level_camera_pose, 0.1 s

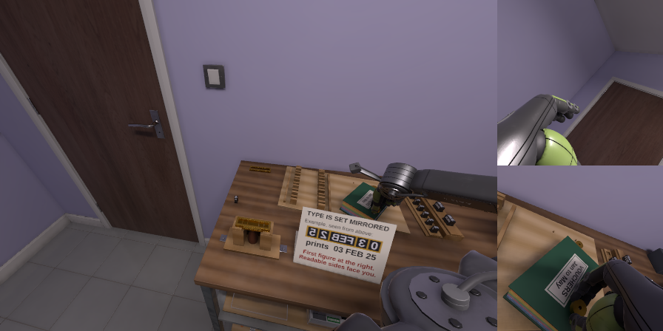R 420 502 454, 0 100 -1, 67 0 74, 14, tips 12 32 124, 23 60 125, 4 63 125, -10 40 63, -21 40 57. L -492 80 -24, 14 -12 98, 92 38 -8, 96, tips 15 12 123, 21 -106 124, 4 -106 125, -13 -107 122, -28 -104 102. Base. Head -33 36. Camera 573, 0 59 81, 100 0 0
R605626363500600499567500574014t500500500i500500500m500500500r500500500l500500500 L377520244514488598592538492096t500500500i500500500m500500500r500500500l500500500 B500500500 E500500

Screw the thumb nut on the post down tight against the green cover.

R606626363500600499568500573000t509539480i497483492m501478489r500500498l500500498 E501500
